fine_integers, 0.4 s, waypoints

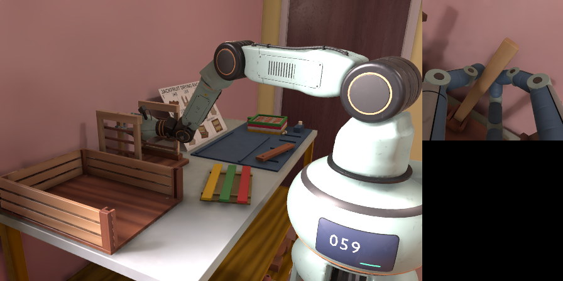R -161 -826 945, 22 -98 -4, -98 -22 1, 10, tips 0 -20 145, 6 8 141, -4 8 142. Base. Camera 719 -4 1253, -85 -43 -30, -46 89 2
-16115,-82572,94462,14049,-11154,13384,957,0,-1964,14526,597,779,14102,-424,782,14152,0,0,0

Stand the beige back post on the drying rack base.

-16146,-82467,94677,14167,-11237,13300,0,0,-758,13925,118,188,13642,-1,188,13610,-19,-1,0
